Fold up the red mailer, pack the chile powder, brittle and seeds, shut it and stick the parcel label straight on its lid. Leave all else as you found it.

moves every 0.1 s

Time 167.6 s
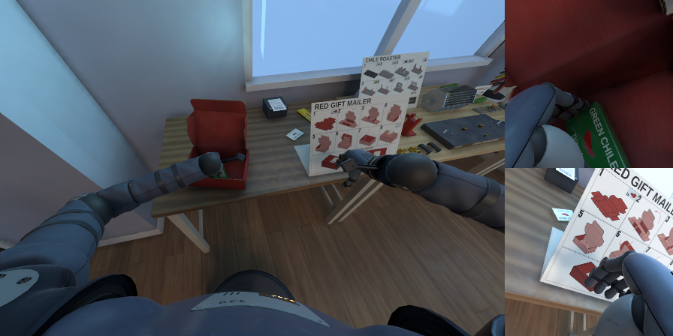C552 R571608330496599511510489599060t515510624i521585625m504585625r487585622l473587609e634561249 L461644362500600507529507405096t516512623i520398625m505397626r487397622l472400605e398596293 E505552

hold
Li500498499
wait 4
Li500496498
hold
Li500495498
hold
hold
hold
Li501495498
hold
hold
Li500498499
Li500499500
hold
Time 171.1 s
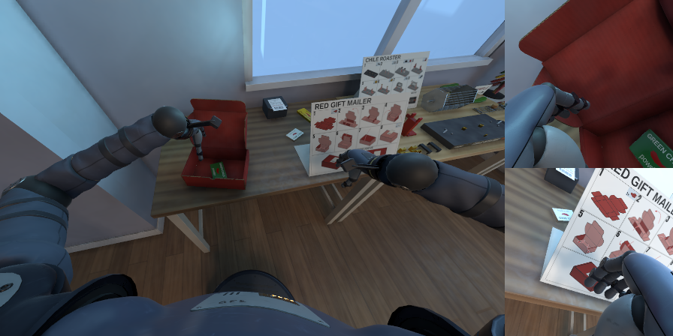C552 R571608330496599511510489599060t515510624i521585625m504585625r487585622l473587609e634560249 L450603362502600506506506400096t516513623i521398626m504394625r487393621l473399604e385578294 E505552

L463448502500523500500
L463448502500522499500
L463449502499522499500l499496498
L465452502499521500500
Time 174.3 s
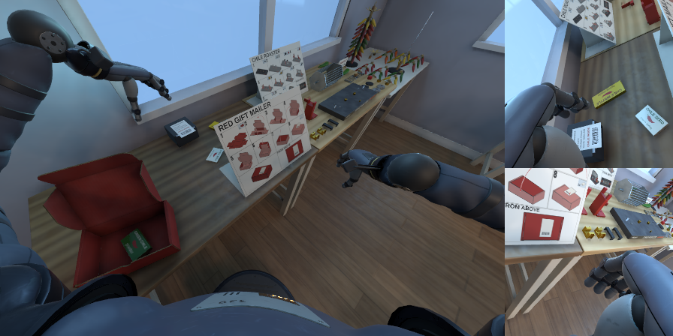C552 R572608330496599511510489599060t515510624i521585625m504585625r487585622l473587609e633560250 L425567364505600504454506412096t516513623i521398626m504393625r487393621l472395602e370559277 E505552

B542497421
B541497425
B539497430
B535497436
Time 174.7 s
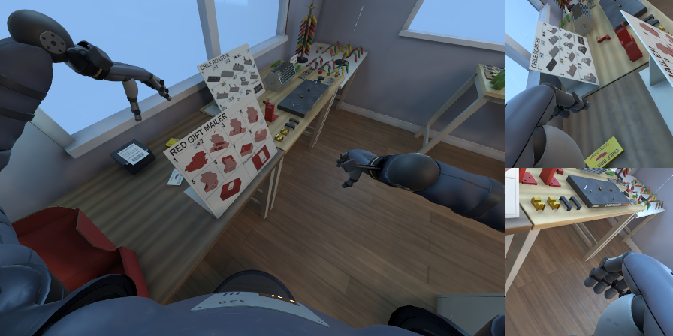C552 R572608330496599511510489599060t515510624i521585625m504585625r487585622l473587609e633560250 L425567364505600504454506412096t516513623i521398626m504393625r487393621l472395602e370559278 E505552

B531498443
L499499497 B527498453
R499499499 B522499461
B517499469
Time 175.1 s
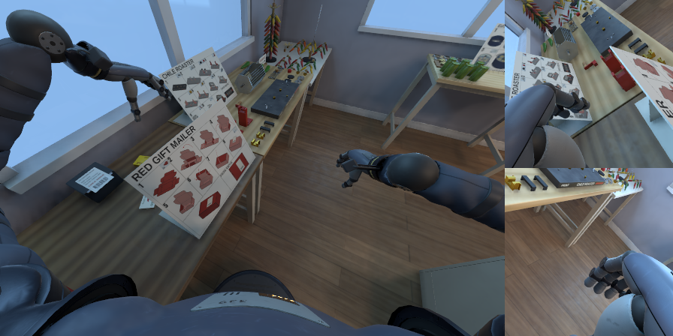C552 R571608330496599511510489599060t515510624i521585625m504585625r487585622l473587609e634560249 L425567364505600504454506412096t516513623i521398626m504393625r487393621l472395602e371559281 E505552

B511499479
R499499499 B506499489
L498499498
hold
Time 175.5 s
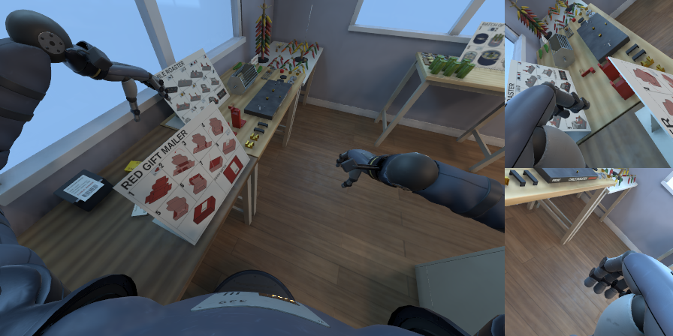C552 R571608330496599511510489599060t515510624i521585625m504585625r487585622l473587609e634560249 L425567364505600504454506412096t516513623i521398626m504393625r487393621l472395602e372559283 E505552

hold
hold
hold
hold
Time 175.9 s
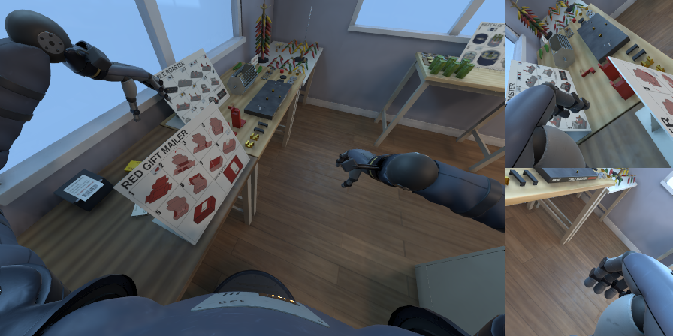C552 R571608330496599511510489599060t515510624i521585625m504585625r487585622l473587609e634560249 L425567364505600504454506412096t516513623i521398626m504393625r487393621l472395602e371559283 E505552

hold
L498501500t499497501i500498499m500501500r500502500l500501500 B500500500
L492508501500498500500t499490502i500507500m500510500r500510500l500507504
L485517502499497500500m500512500r500511500l500509504
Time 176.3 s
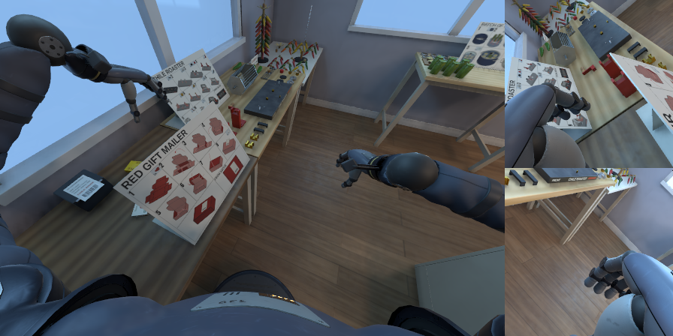C552 R571608330496599511510489599060t515510624i521585625m504585625r487585622l473587609e634560249 L422570364505600504455506411091t515507624i521403626m504399625r487399621l472399604e371559282 E505552

L475528502498495499500t500497501i500500499m500502500r500506500l500505503
L466537503498493499500t500493501i500502500m500501500r500503500l500503502
L461542503498492499500t500497500i500501500m500503500
L460544504497491499500t500498499i500503500m500505500
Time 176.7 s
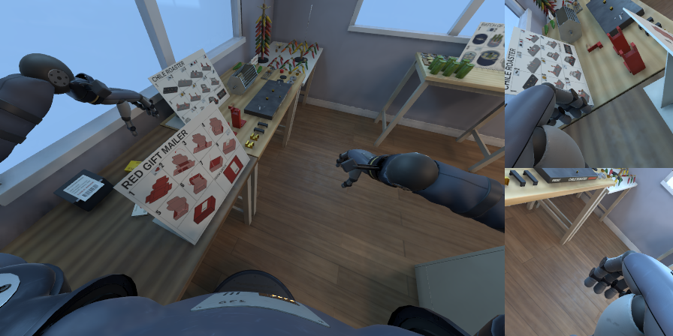C552 R571607330496599511510489599060t515510624i521585625m504585625r487585622l473587609e634560249 L408586366506600501465503406080t515500625i521406626m504404625r487404621l472404606e367560273 E505552

L460545504497491499500t500500499
L460545504498491500500t500498500i500501500
L459545504498491500500t500499500i500500499
L459545504498491500500
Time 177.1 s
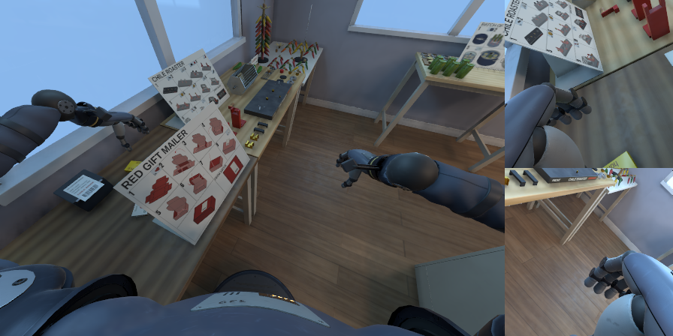C552 R571608330496599511510489599060t515510624i521585625m504585625r487585622l473587609e634560249 L390605367507600498478499403078t515500625i521406625m504405625r487405621l472404606e365561268 E505552

L461546504498492500500i500499500
L465546504498493500500
L475541503498494500500
L485535501
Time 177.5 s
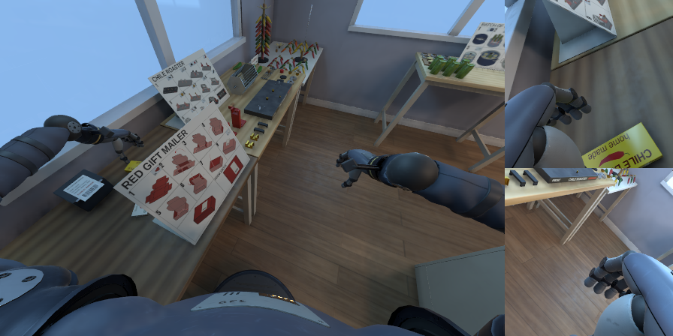C552 R571608330496599511510489599060t515510624i521585625m504585625r487585622l473587609e634560249 L377624369508600495487496401080t515500625i521405625m504405625r487405621l472404606e366566268 E505552

L493527500500499500500
L498520500500499500500
L500510500e501501502
L501503500e500498501
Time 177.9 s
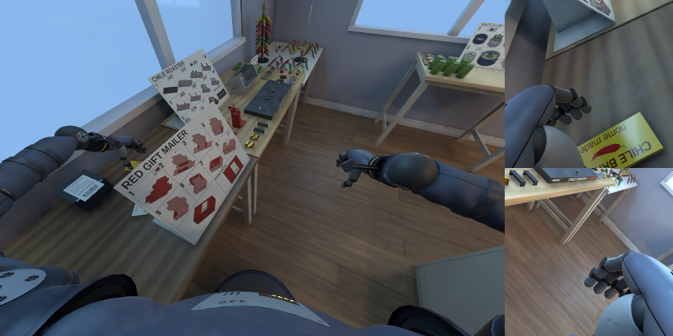C552 R571608330496599511510489599060t515510624i521585625m504585625r487585622l473587609e634561249 L376631369509600495488496401080t515500625i521405626m504405625r487405621l472404606e367569269 E505552

Le499497500
hold
hold
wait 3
L500499500
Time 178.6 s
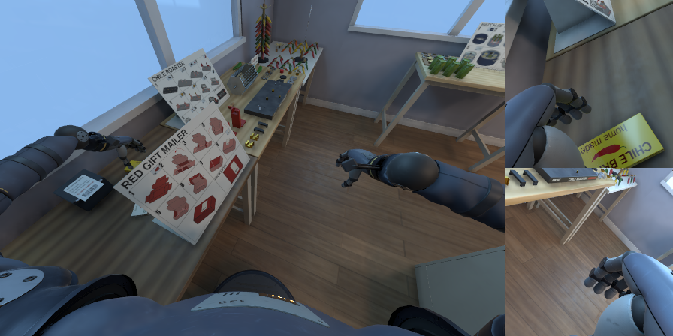C552 R571607330496599511510489599060t515510624i521585625m504585625r487585622l473587609e634560249 L376631369508600495488496401080t515500625i521405626m504405625r487405621l472404606e367568269 E505552

hold
hold
hold
L500511499
L500522497500501500500
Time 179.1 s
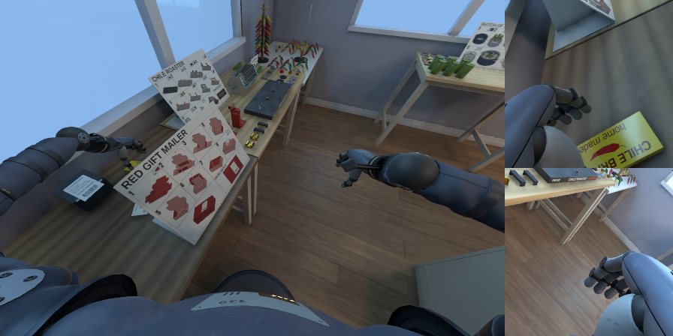C552 R571607330496599511510489599060t515510624i521585625m504585625r487585622l473587609e634560249 L376634369508600495488496401080t515500625i521405626m504405625r487405621l472404606e367568269 E505552

L500527498
L499525499
L500519500
L501514499
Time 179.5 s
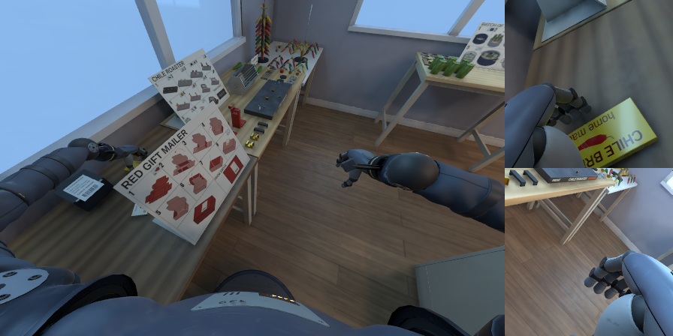C552 R571607330496599511510489599060t515510624i521585625m504585625r487585622l473587609e634560249 L376643368509600495487496401080t515500625i521405626m504405625r487405621l472404606e369573270 E505552

hold
L499502500
hold
hold
Lt500497500i500504500m500504500r500505500l500501500
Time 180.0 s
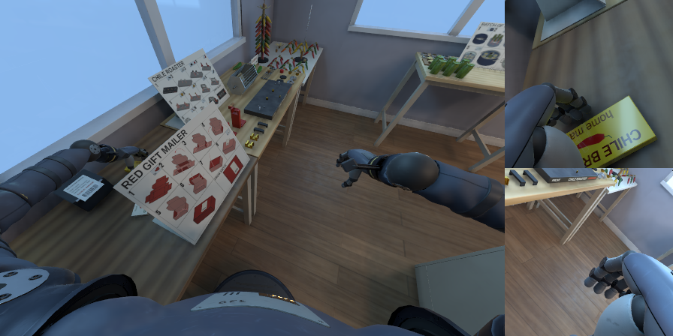C552 R571607330496599511510489599060t515510624i521585625m504585625r487585622l473587609e634560249 L376644368508600496487497401079t515500625i521405626m504406625r487405621l472404606e369574271 E505552

Lt500496500m500505500l500502501
Li500504500r500506500l500502501
Lt500496500i500504500m500505500r500506500l500510502
Lt500496500i500504500m500505500r500505500l500504501
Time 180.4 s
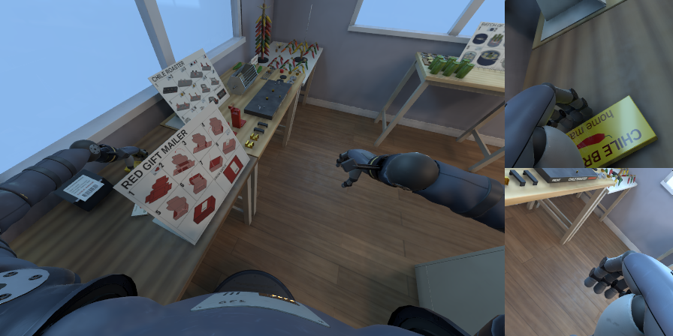C552 R571607330496599511510489599060t515510624i521585625m504585625r487585622l473587609e634560249 L376644368508600496487497401070t515496625i521411626m504410625r487412621l472411609e369574270 E505552

Li500504500m500505500r500505500l500504501
Lt500496500i500504500m500505501r500505500l500506500
Li500505500m500505501r500505500
Lt500496500m500505500r500505500l500506500
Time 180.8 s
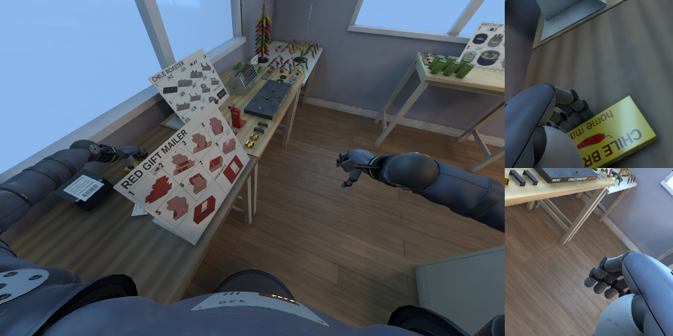C552 R571607330496599511510489599060t515510624i521585625m504585625r487585622l473587609e634560249 L376644368508600496487497401061t515491625i521416625m505414626r487418621l473418609e369574271 E505552

Lt500496500i500505500m500505500r500505500l500506500
Lt500496500i500505500m499505500r500505500l500506500
Lt500496500i500505500m499505500r501500500l500506500
Lt500501500i500505500m500505500r500499500l500506500
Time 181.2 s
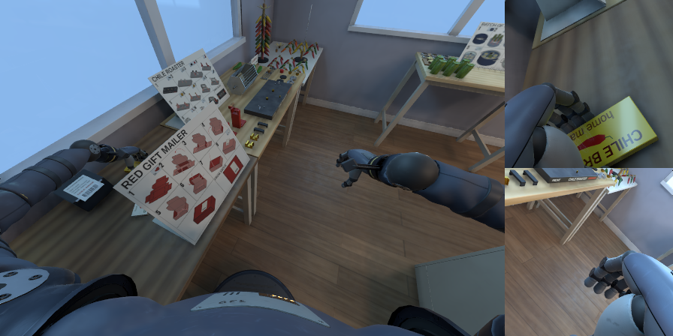C552 R571607330496599511510489599060t515510624i521585625m504585625r487585622l473587609e634560249 L376644368508600496487497401054t515489625i521421626m504420625r488421621l473424609e369574271 E505552

Li501500500m500505500l500506500
Lm500505500l500505500
Li500499500m500505500l500505500
Lt500495500i499503500m500501500l500496500
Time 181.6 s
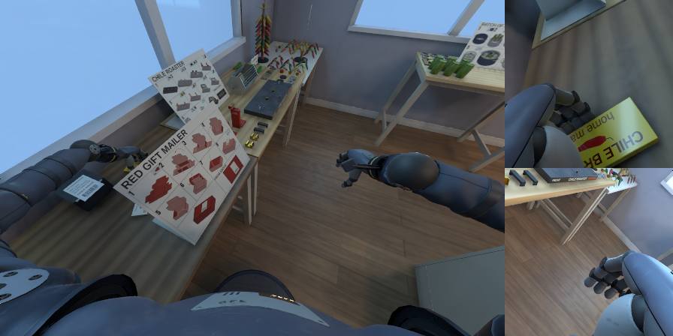C552 R571607330496599511510489599060t515510624i521585625m504585625r487585622l473587609e634560249 L376644368508600495487497401054t515492625i521421626m504423625r487420621l473430609e369574271 E505552

Lt500488499i499506499r500501500
Lt500483498i500509499m500502499r500502500
hold
Lt501484498i500510499m500505499r500502500l500501500
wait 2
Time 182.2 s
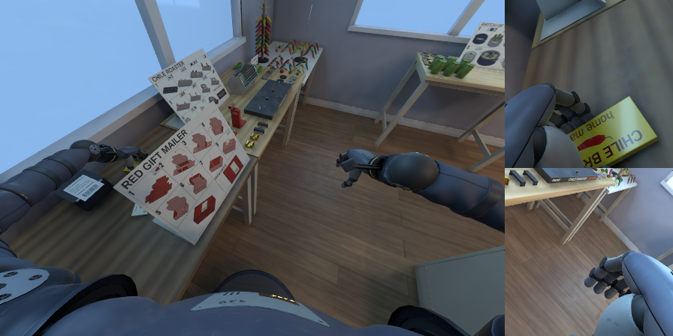C552 R571607330496599511510489599060t515510624i521585625m504585625r487585622l473587609e634560249 L376644368508600495487497401051t515489624i521423625m504422625r487422622l473426609e369574270 E505552

L500492500
L501483500
L501470500
L504460500501501500500
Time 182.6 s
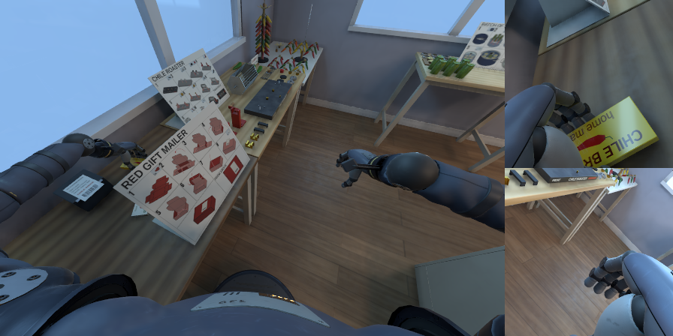C552 R571607330496599511510489599060t515510624i521585625m504585625r487585622l473587609e634560249 L377636368508600495487497401051t515489624i521422626m504422625r487422622l473426609e368571269 E505552

L510451500501502500500
L516448500501503500500
L522448500501505500500
L527450499501506500500
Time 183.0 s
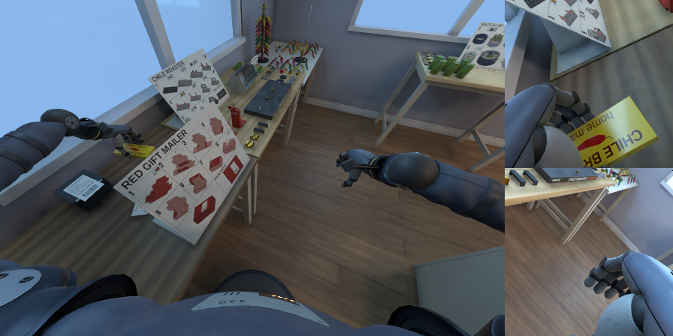C552 R571607330496599511510489599060t515510624i521585625m504585625r487585622l473587609e634560249 L384614368508600497481499402051t515488624i521422626m504422625r487422622l473426609e365563267 E505552

L529450499501506500500
L529451499501506500500
L530451500502506500500
L530452500502506500500
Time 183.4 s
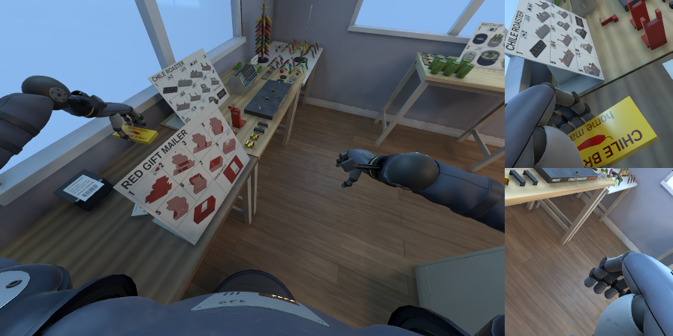C552 R571607330496599511510489599060t515510624i521585625m504585625r487585622l473587609e634560249 L395595368507600499474500403051t515488624i521422626m504422625r487422622l473426609e366561269 E505552

L529451500501506500500e505494515
L529452499501506500500e507494519
L527456499501505500500
L523462499501505500500
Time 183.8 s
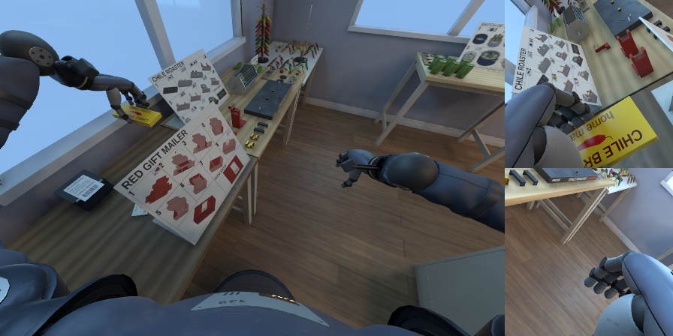C552 R571608330496599511510489599060t515510624i521585625m504585625r487585622l473587609e634560249 L409573367506600500465503406051t515488624i521422626m504422625r487422622l473426609e368559277 E505552

L518470500501504500500
L513478500501503500500
L507488500
L502495500
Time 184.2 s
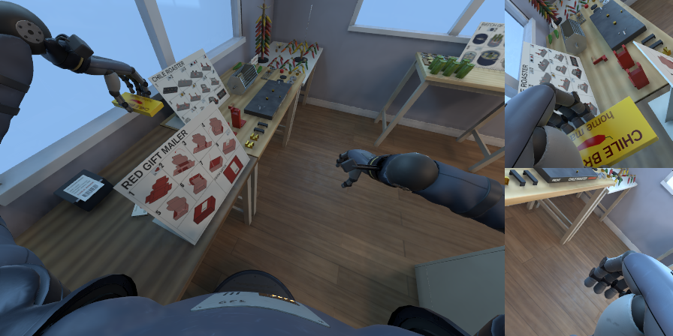C552 R571608330496599511510489599060t515510624i521585625m504585625r487585622l473587609e634560249 L413565367506600501462503408051t515488624i521422626m504422625r487422622l473426609e371558283 E505552

hold
hold
hold
B494500501
B482500503
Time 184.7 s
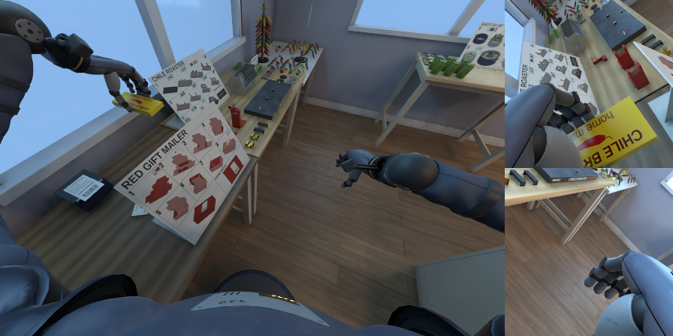C552 R571608330496599511510489599060t515510624i521585625m504585625r487585622l473587609e634560248 L413566367506600501462503408051t515488624i521422626m504422625r487422622l473426609e371558282 E505552

B469500505
B459500506
B449500508
B442500510
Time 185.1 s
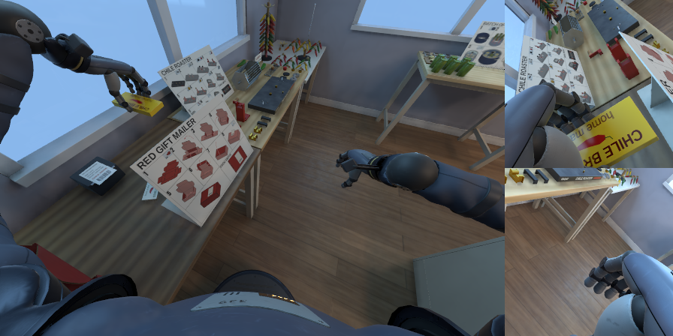C552 R571608330496599511510489599060t515510624i521585625m504585625r487585622l473587609e634560249 L413565368506600501462503408051t515488624i521422626m504422625r487422622l473426609e371558283 E505552

B438499511
B436499511
B436499510
B440500509
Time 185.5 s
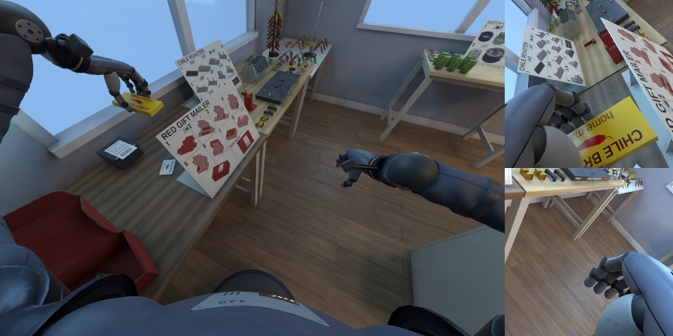C552 R571608330496599511510489599060t515510624i521585625m504585625r487585622l473587609e634560246 L413565368507600501462504408051t515488624i521422626m504422625r487422622l473426609e371558279 E505552

B446500509
B454500508
B464500507
B476500504
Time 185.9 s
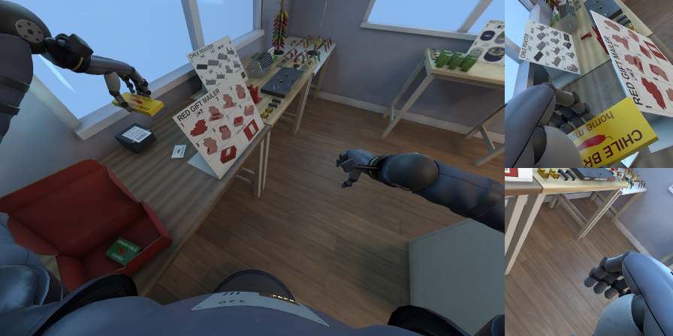C552 R571607330496599512510489599060t515510624i521585625m504585625r487585622l473587609e634561250 L413565368507600501462504408051t515488624i521422626m504422625r487422622l473426609e371558284 E505552

B489500502
B498500504
B501500510
B501500519
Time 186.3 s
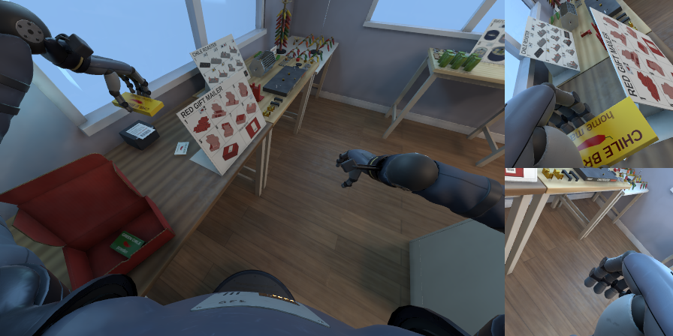C552 R571608330496599511510489599060t515510624i521585625m504585625r487585622l473587609e634560249 L413566367506600501462503408051t515488624i521422626m504422625r487422622l473426609e371558282 E505552

B500500528
R498498498 L498499497 B500500536
L498499498 B500500543
L499500500 B500500550
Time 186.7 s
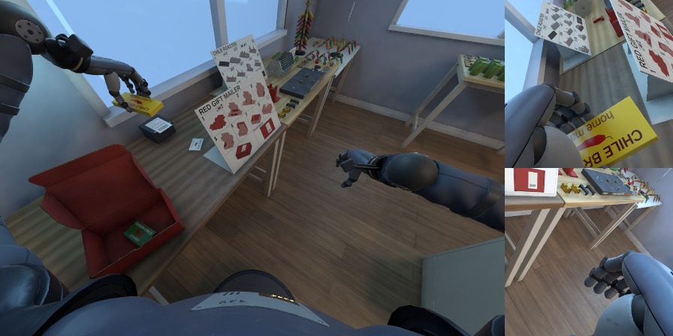C552 R571607330496599511510489599060t515510624i521585625m504585625r487585622l473587609e634561250 L413565367506600501462504408051t515488624i521422626m504422625r487422622l473426609e371558283 E505552

B500500557
R499500500 B500500564
L499499498 B500500569
B500500573
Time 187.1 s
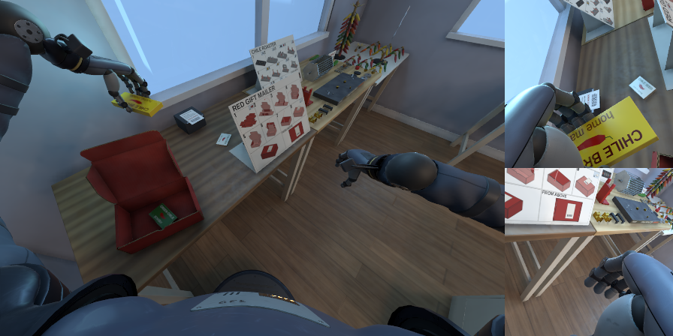C552 R571608330496599511510489599060t515510624i521585625m504585625r487585622l473587609e634561250 L413565367506600501462503408051t515488624i521422626m504422625r487422622l473426609e371558282 E505552

R500500500 Lt500485498m501505499r500502500l500501500 B500500577
B500500580
B500500582
L499500499 B500500583
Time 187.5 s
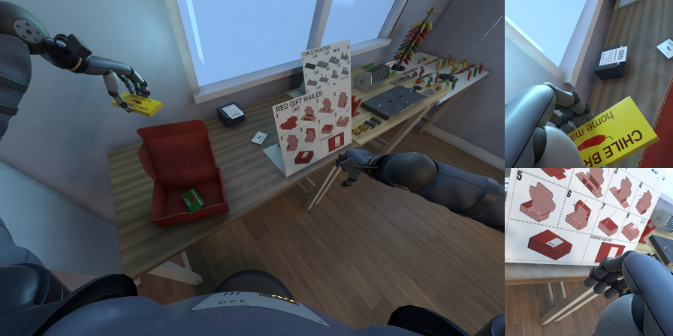C552 R571608330496599511510489599060t515510624i521585625m504585625r487585622l473587609e634561250 L413565367507600501462503408051t515489624i521423626m505422625r487422622l473427609e371558282 E505552

B500500583
B500500582
B500500581
B500500579
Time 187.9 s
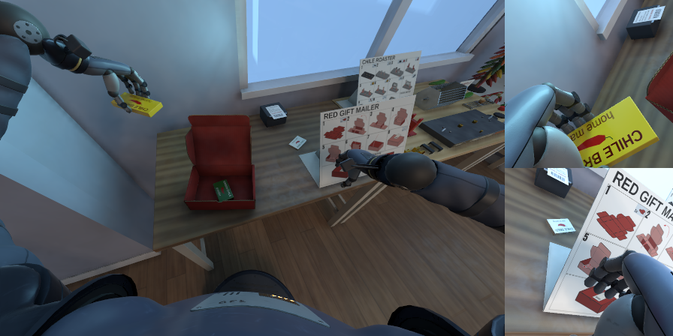C552 R571608330496599511510489599060t515510624i521585625m504585625r487585622l473587609e634561250 L413566367507600501462504408051t515489624i521423626m505422625r487422622l473427609e371558282 E505552

B500500576
L500499500 B500500571
B500500566
B500500560
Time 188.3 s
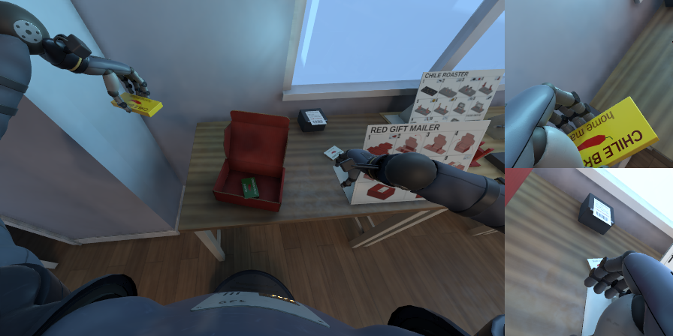C552 R571608330496599511510489599060t515510624i521585625m504585625r487585622l473587609e634561250 L413566367507600501462504408051t515489624i521423626m505422625r487422622l473427609e371558282 E505552

B500500554
L501499500 B500500547
R501500499 L502499500 B500500539
B500500531
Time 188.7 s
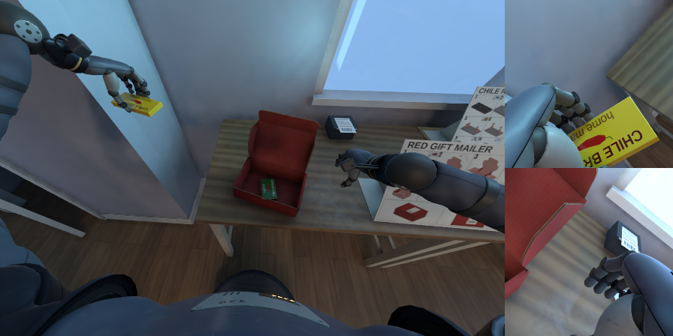C552 R571608330496599511510489599060t515510624i521585625m504585625r487585622l473587609e634561250 L413565367507600501462504408051t515489624i521423626m505422625r487422622l473427609e371558282 E505552

B500500523
B500500515
R502500499 L502500500 B500500507
hold
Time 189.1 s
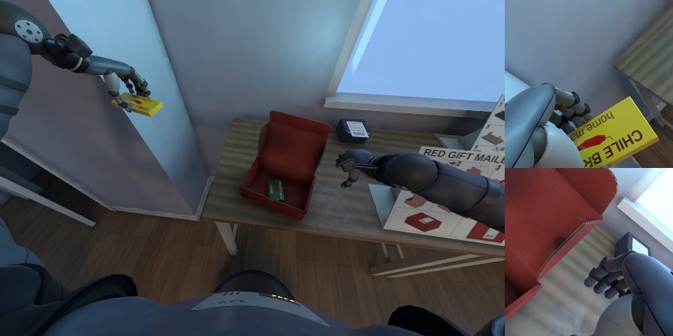C552 R571608330496599511510489599060t515510624i521585625m504585625r487585622l473587609e634561249 L413565367507600501462504408051t515489624i521423626m505422625r487422622l473427609e371558282 E505552

L501499500
L500499500
hold
hold
hold
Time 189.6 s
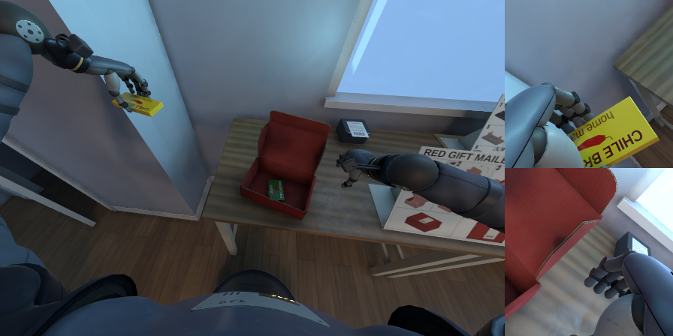C552 R572608330496599511510489599060t515510624i521585625m504585625r487585622l473587609e634560249 L413565367507600501462504408051t515489624i521423626m505422625r487422622l473427609e371558283 E505552

Re499510498
Re498517497
Re497519497
Re496520497
